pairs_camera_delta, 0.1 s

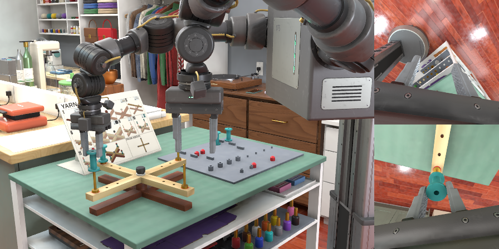R -284 84 1350, 1 97 24, 95 7 -30, 35. L 17 45 922, 1 97 24, -99 -3 16, 60. Base. Camera 600, -1 -97 -24

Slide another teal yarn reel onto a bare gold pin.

R: position x=+0 y=+22 z=+5 grip=-35 | L: position x=+0 y=+0 z=+0 | base forward=+0 left=+0 turn_left=+0.0
